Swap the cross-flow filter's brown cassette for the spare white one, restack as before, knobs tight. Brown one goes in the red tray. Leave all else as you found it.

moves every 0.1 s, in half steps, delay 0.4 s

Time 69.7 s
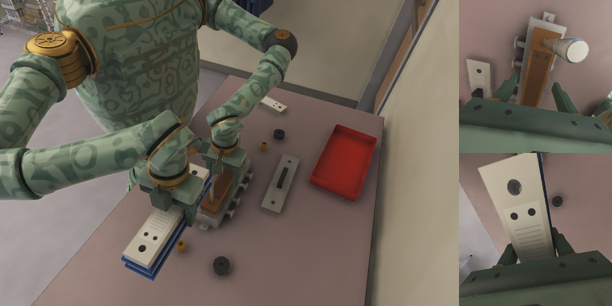C545 R477631332500600500591500459060e405587321 L501667385500600500408499540070e538591443

hold
R502498501
R503498502
hold
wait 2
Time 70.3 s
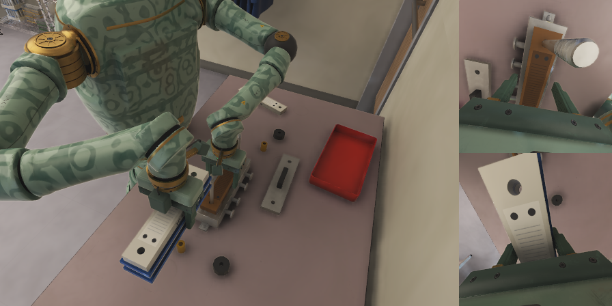C545 R477631331500600500591500459060e405587321 L501668385499600500408499540070e538592443

L499512502
L497526501
L497532501
L499528502
L499516502
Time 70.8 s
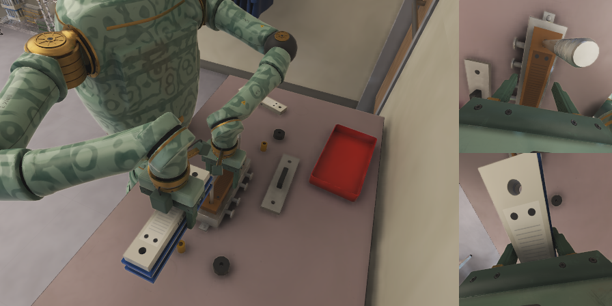C545 R477631331500600500591500459060e406587321 L501668385499600500408499540070e538592443

hold
hold
L499500502500500500460
L499500502500500500460
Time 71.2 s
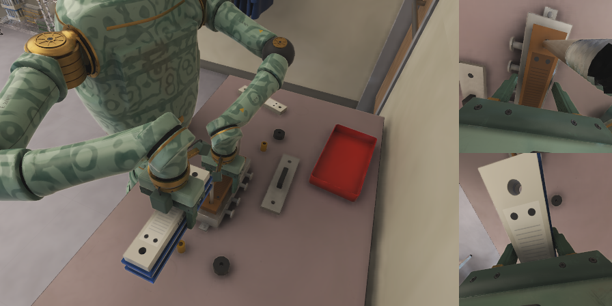C545 R477631331500600500591500459060e406587321 L501674385499600500408499540070e537596443

L499498502500500500460
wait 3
L500500500500500500490
L500500500498500499490
L499498502498500499490
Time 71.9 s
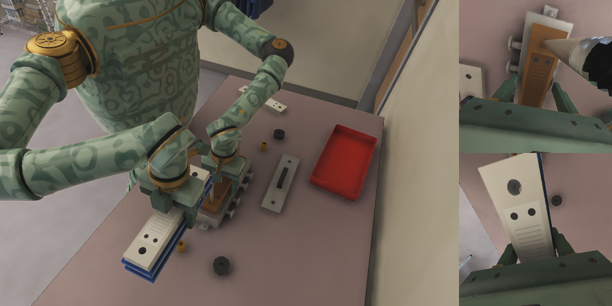C545 R477631331500600500591500459060e406587321 L501675385499600500408499540070e537596443

L499484502500500500500
R499496502 L499468502
L499448502
L499434502
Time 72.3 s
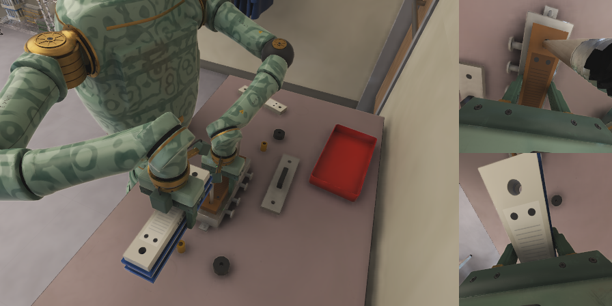C545 R477631331500600500591500459060e406587321 L501675385500600500408500540049e537596443

L499428502
L499428502
L499428502
L499428502
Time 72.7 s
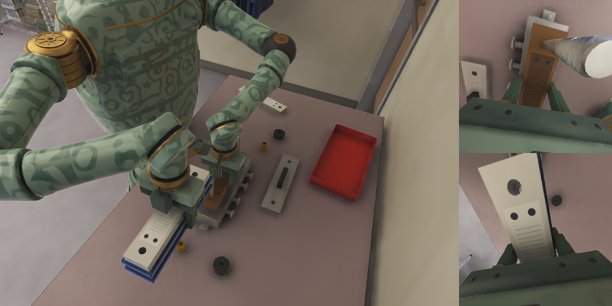C545 R477631331500600500591500459060e406587321 L501669385499600500408500540049e538592443

L499428502
L499430502
L499430502501500498500
L502432504
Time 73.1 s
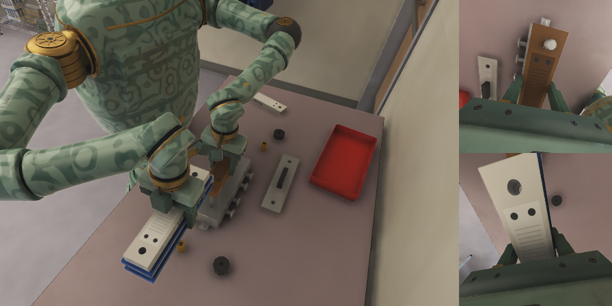C545 R477631331500600500591500459060e406587321 L501653385499600500408499540049e539581444

L515450506
L535474509
L562502516500502500500
L583524521500504500500
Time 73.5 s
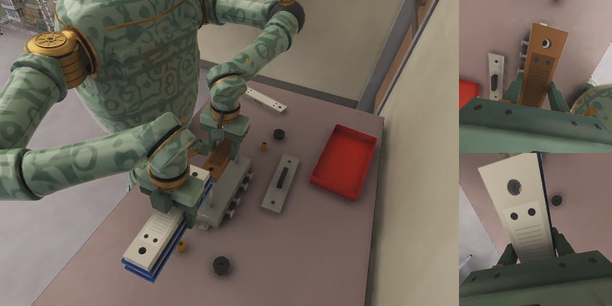C545 R477631331500600500591500459060e406587321 L501637385500600500408500540049e539570445

L593534523
L595536524500502500500
L595536524500504500500
L595534524
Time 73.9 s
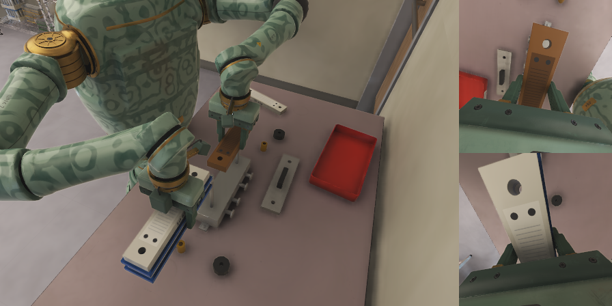C545 R477631331500600500591500459060e406587321 L509631387500600500409500541049e542567450

L595534524501502498500
L595534524501502498500
L595534524498502499500
L595534524498504499500
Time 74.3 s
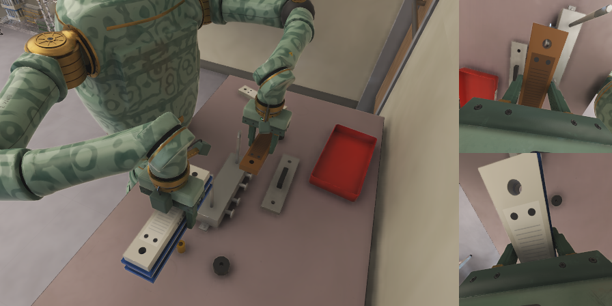C545 R477631331500600500591500459060e406587321 L530640392499600500410499543049e550576460

L596536523
L595534522498502499500
L596534523498502499500
L595534524501502498500
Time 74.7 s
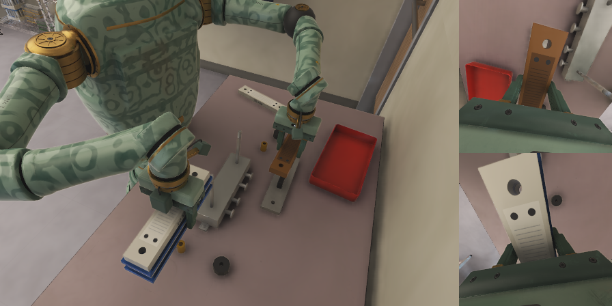C545 R477631331500600500591500459060e406587321 L551648397499600501411499545049e553583468

L592532522501504498500
L585530518
L562522512
L537512506
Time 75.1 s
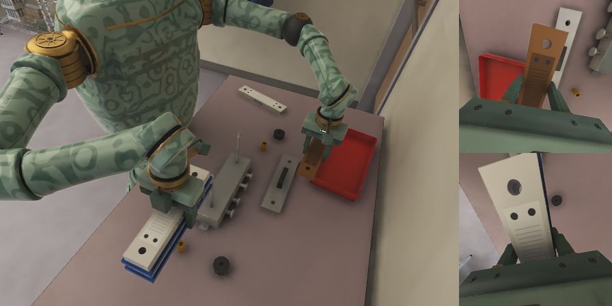C545 R477631331500600500591500459060e406587321 L572656402499600500412499547049e554590471

L518502503
L504500501498502499500
hold
L497498501
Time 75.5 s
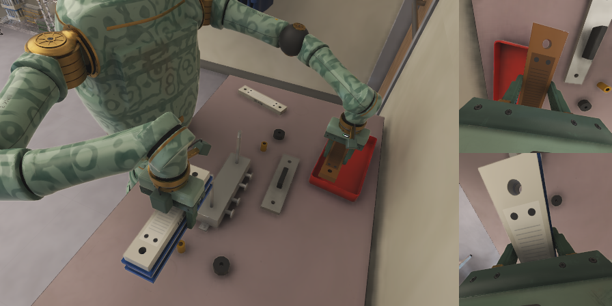C545 R477631331500600500591500459060e406587321 L590663407499600502413498549049e551595465

hold
hold
hold
hold
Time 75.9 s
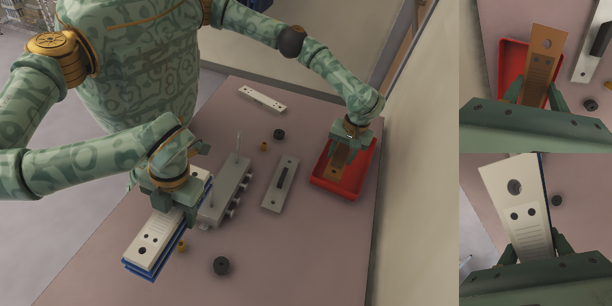C545 R477631331500600500591500459060e406587321 L593664407500600501413500550049e551596464

L505502511
L511508522
L520520541
L529532557
L531548560
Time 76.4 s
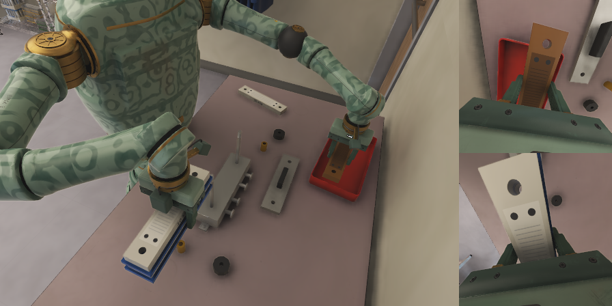C545 R477631331500600500591500459060e406587321 L593664408500600501413500549049e551596465

L527562553
L516562533
L507554515
L502538504
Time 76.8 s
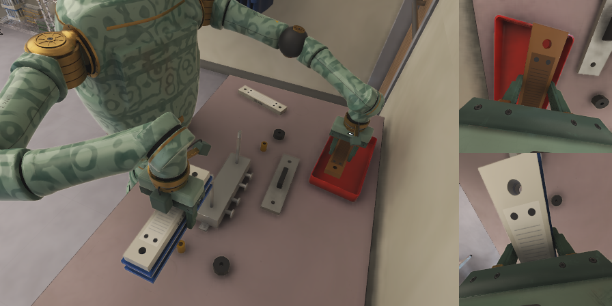C545 R477631331500600500591500459060e406587321 L598670417500600501413499549049e553599470

L500522500
L498508499
hold
L499500502
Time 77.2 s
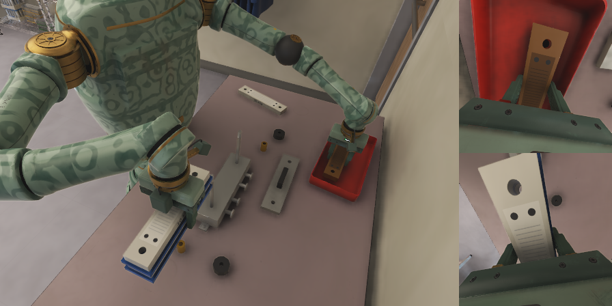C545 R477631331500600500591500459060e406587321 L601684423500600501413499550049e550606469

hold
L499500502500500500513
hold
hold
hold
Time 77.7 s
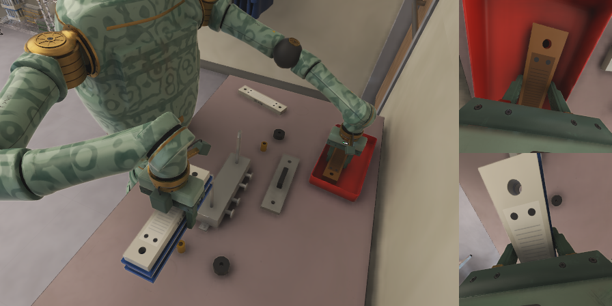C545 R477631331500600500591500459060e406587321 L601685423500600501413499550049e549607468

L499496502
L499484502
L499468502e516478523
L495444511500496500500e527462545
L487428523500492500508
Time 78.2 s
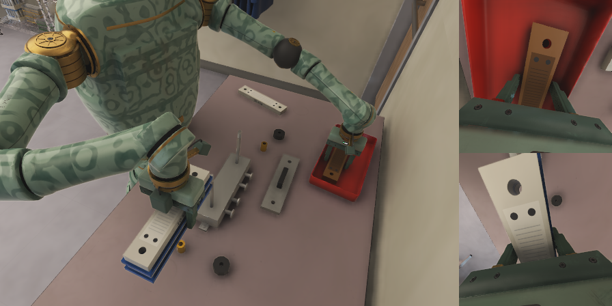C545 R477631331500600500591500459060e406587321 L601685423500600501413499550062e550607468

L472442544500482500500
L458466568500470500500
L450484580499464502500
L449494581499464502500
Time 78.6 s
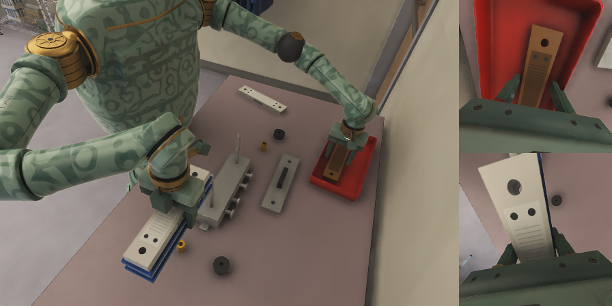C545 R477631331500600500591500459060e406588321 L601678424500600501413500549062e553603474

L448498583501462503500
L448498583501462503500
L448498583502464501500
L448498583502462501500
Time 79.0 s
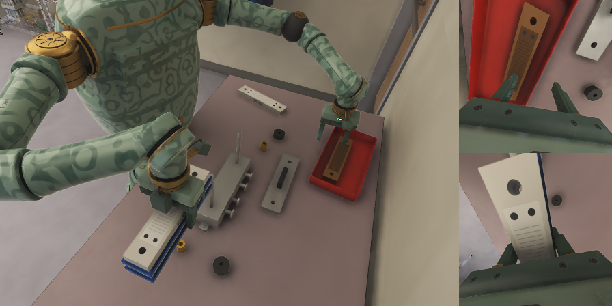C545 R477631331500600500591500459060e406588321 L593670436501600501405501531070e557596496

L449496581499462502500
L448498583499462502500
L448498583500464500500
L448498583502464501500
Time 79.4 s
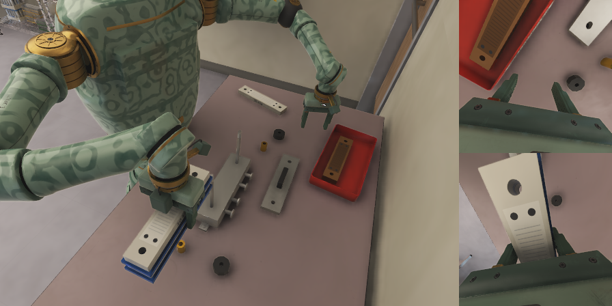C545 R477631331500600500591500459060e406588321 L580669456501600501400501500070e553593522

L448498583502462501500
L450498580500462500500
L449498581500464500500
L449498581499464502500
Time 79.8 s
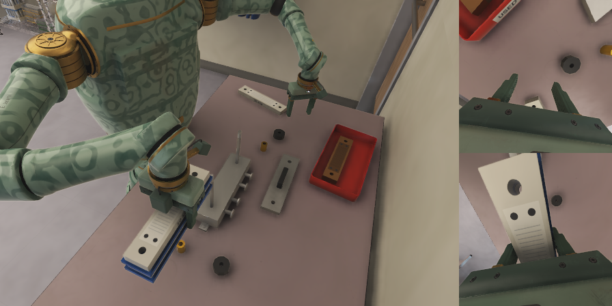C545 R477631331500600500591500459060e406588321 L570669472501600501403501476070e547590536

L449500581499464502500
L451504578502464501500e428482555
L456524567502468501500
L468542550500476500500
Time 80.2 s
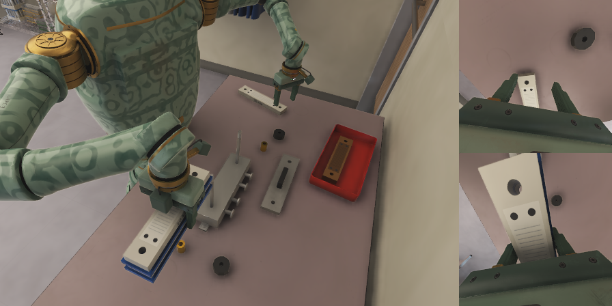C545 R477631331500600500591500459060e406588321 L558668492501600501416501446070e530585555

L481544531500486500500
L494534513
L498518503
hold
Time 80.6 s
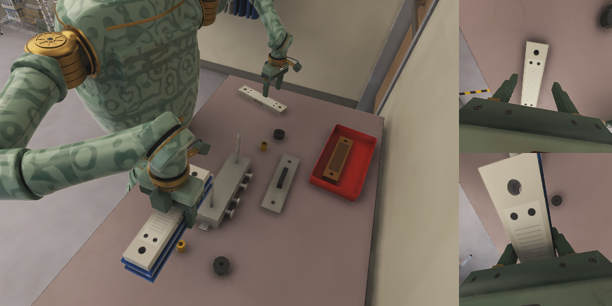C545 R477631331500600500591500459060e406588321 L548671508501600501432501427070e518582564

hold
hold
L502514497
L505528493499502502500
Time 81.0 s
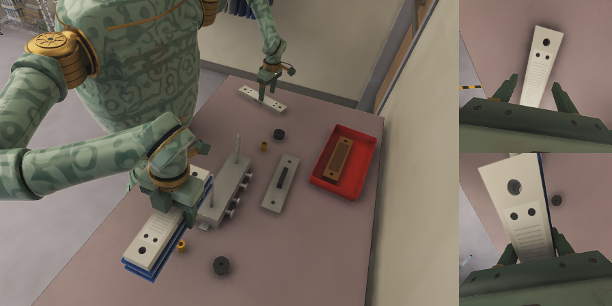C545 R477631331500600500591500459060e406588321 L546678511500600501435501424070e519582563

L503534495
L501532498
L498520499
hold
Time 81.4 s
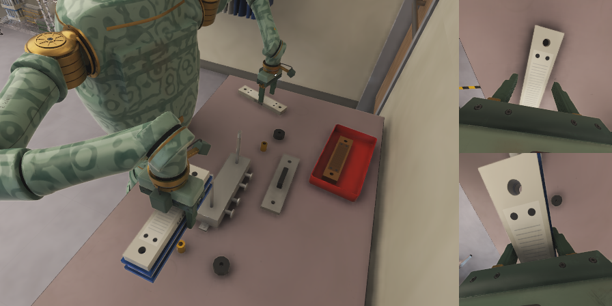C545 R477631331500600500591500459060e406587321 L546680510500600501434501424070e520583563

hold
L499498502500500500460
L499498502500500500460
L500500500500500500460
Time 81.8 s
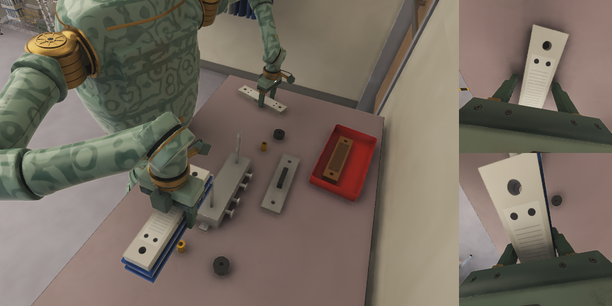C545 R477631331500600500591500459060e406588321 L547685509500600501434500425070e524585560

L500500500500500500490
L500496500500500500490
L499486502500500500490
L498468499
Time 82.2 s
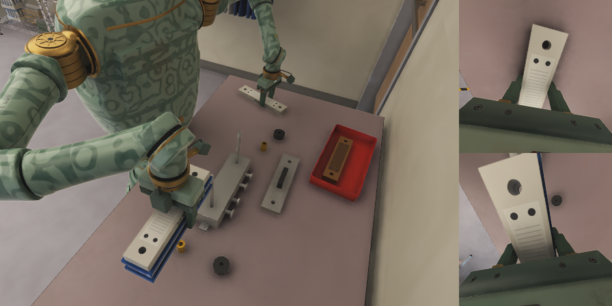C545 R477631331500600500591500459060e406588321 L547685510500600501434500425049e524585560

L502444487500506500500
L506424470500512500500
L511424449500520500500
L516432428500528500500
L518440418502530501500
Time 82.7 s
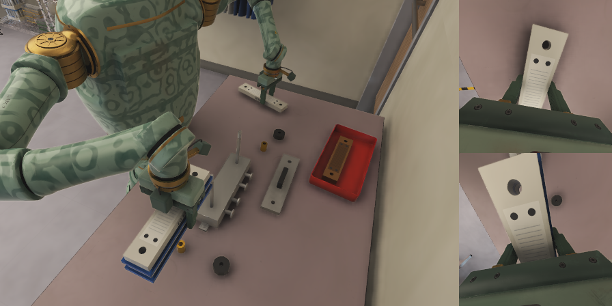C545 R477631331500600500591500459060e406588321 L547680509500600501434500425049e522584561

L518442415502530501500
L513442414500532500500
L507444412498532499500
L500450412498530499500e560500434
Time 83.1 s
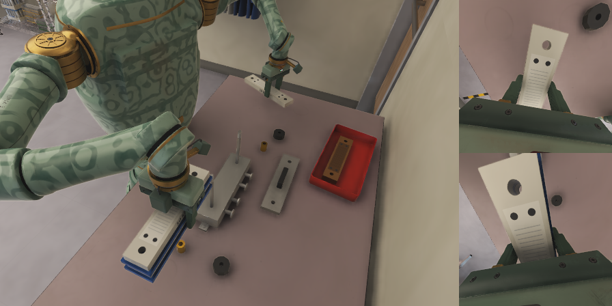C545 R477631331500600500591500459060e406588321 L550663494500600501420500440049e528584557

L494452411500530500500e561494423
L488454409500530500500e557490418
L479458408500530500500
L472464407500528500500
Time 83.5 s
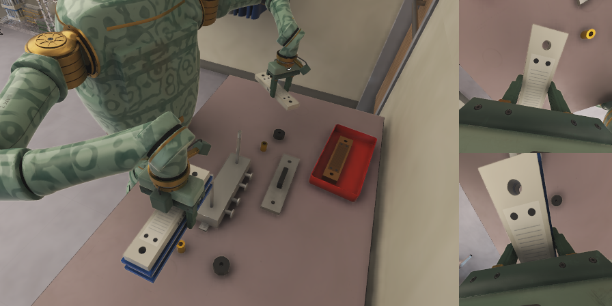C545 R477631331500600500591500459060e406587321 L552653477500600501409500458049e538586548

L465468410499526502500
L459472411497524501500
L452476411498524499500
L447480415500522500500
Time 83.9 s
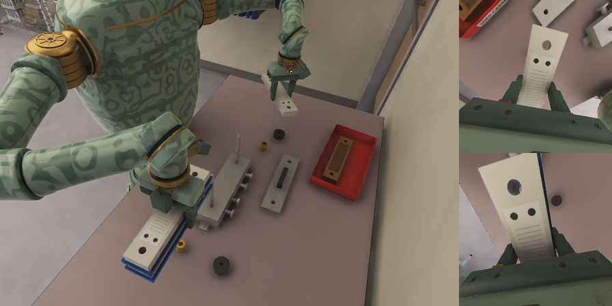C545 R477631331500600500591500459060e406587321 L548642453500600501402500482049e553584524

L442484416499522502500
L440486417497520501500
L439488419498520499500
L438490418500520500500
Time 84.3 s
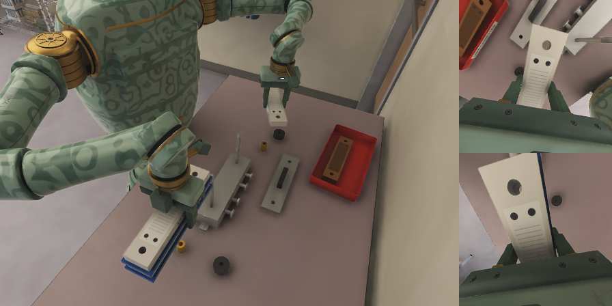C545 R477631331500600500591500459060e406587321 L537637434500600501400500500049e558580502

L438490418499520502500
L439488416497520501500
L438488418497520501500
L438488418499518502500e457502407
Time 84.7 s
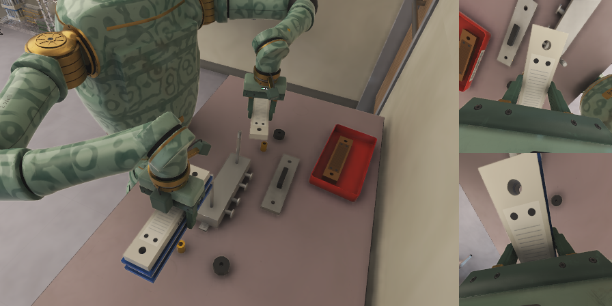C545 R477631331500600500591500459060e406587321 L524635415500600501401499516049e556577479

L439492419499518502500e454510415
L450506431497516501500
L462520447498514499500
L477528470498508499500
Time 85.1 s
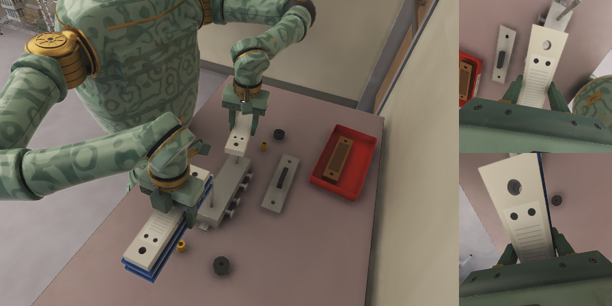C545 R477631331500600500591500459060e406587321 L512633399499600501404499529049e551576462

L492530490
L501520498
hold
hold
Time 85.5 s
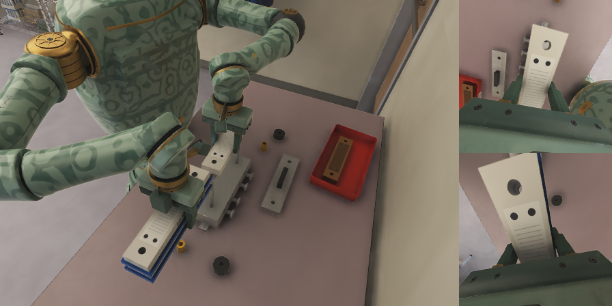C545 R477631331500600500591500459060e406587321 L501635385499600501408499540049e541579446

hold
L499504502499500502500
L499512502
L499514502
L499512502
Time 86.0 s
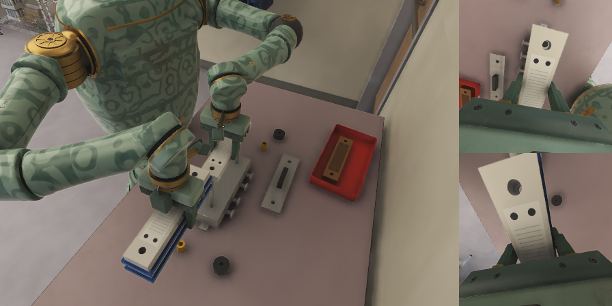C545 R477631331500600500591500459060e406588321 L501638384499600501408499540049e540582445

L499506502
hold
hold
L500508500
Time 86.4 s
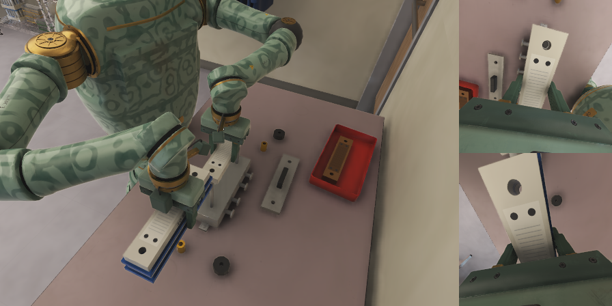C545 R477631331500600500591500459060e406588321 L501641384499600500408499540049e540584445

L500518500
L499520502
L499520502500502500500
L499518502
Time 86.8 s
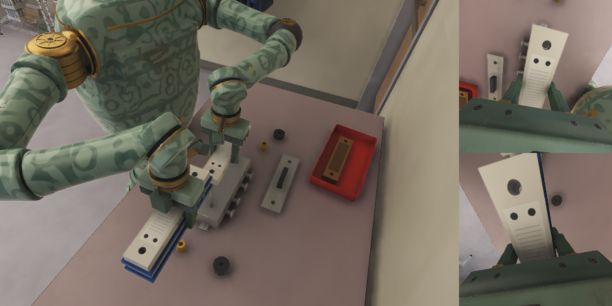C545 R477631331500600500591500459060e406588321 L501642384499600500408499540049e540585445

L499514502
L499506502
hold
hold
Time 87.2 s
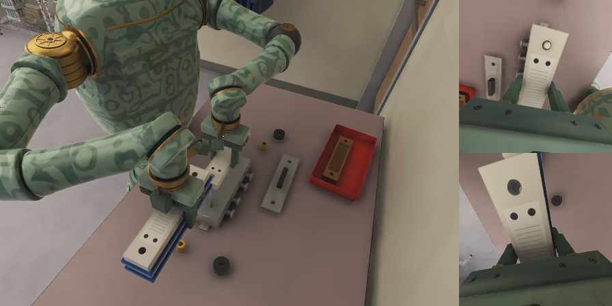C545 R477631331500600500591500459060e406588321 L501647384499600500409499541049e540587445

L499510502
L499524502
L499544502
L500560500
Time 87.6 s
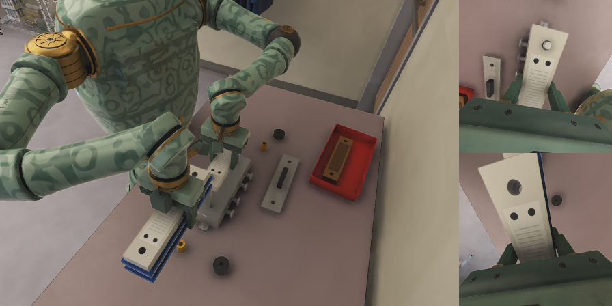C545 R477631331500600500591500459060e406588321 L501648384499600500409499541049e540589445

L499568502
L501568503e491554506
L499564502
L499558502500498500500
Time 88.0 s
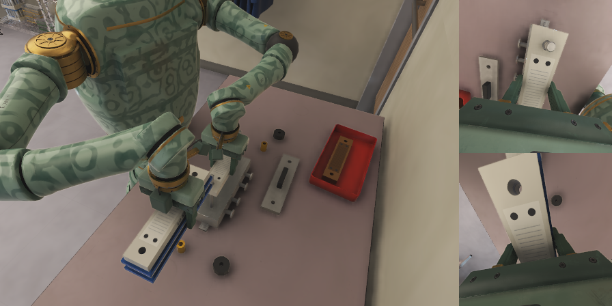C545 R477631331500600500591500459060e406588321 L501658384499600501409499541049e539595445

L499540502
L499524502
hold
hold
